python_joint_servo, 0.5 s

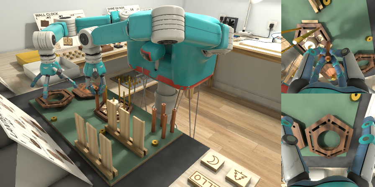R joints 79 46 -66 83 86 -93 97, 531 -201 86, -1 0 -100, 72 -70 0, 126, tips 0 -94 109, 94 0 110, 0 94 110, -94 0 110. L joints 109 26 -93 86 -70 74 93, 440 -3 121, 0 0 -100, 96 27 0, 17, tips 0 14 122, 15 0 123, 0 -16 123, -14 0 123. Torso joints 381. Base. Camera 836 662 524, -61 -63 -48, -73 68 2
right.servo_j([1.376, 0.796, -1.146, 1.450, 1.506, -1.617, 1.691])
right.gripper.move(0.126)
right.move_thumb(0.000, -0.094, 0.109)
right.move_index(0.094, 0.000, 0.110)
right.move_middle(0.000, 0.094, 0.110)
right.move_ring(-0.094, 0.000, 0.110)
left.servo_j([1.896, 0.452, -1.619, 1.503, -1.230, 1.295, 1.624])
left.gripper.move(0.017)
left.move_thumb(0.000, 0.014, 0.122)
left.move_index(0.015, 0.000, 0.123)
left.move_middle(0.000, -0.016, 0.123)
left.move_ring(-0.014, 0.000, 0.123)
torso.move(0.381)
base.move(0.000, 0.000, 0.000)

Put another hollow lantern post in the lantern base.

right.servo_j([1.376, 0.797, -1.146, 1.452, 1.507, -1.617, 1.692])
right.move_index(0.094, 0.000, 0.109)
right.move_middle(0.000, 0.094, 0.109)
right.move_ring(-0.094, 0.000, 0.109)
left.servo_j([1.927, 0.467, -1.594, 1.498, -1.200, 1.332, 1.614])
left.gripper.move(0.024)
left.move_thumb(0.000, 0.019, 0.123)
left.move_index(0.019, 0.000, 0.123)
left.move_middle(0.000, -0.018, 0.123)
left.move_ring(-0.019, 0.000, 0.123)
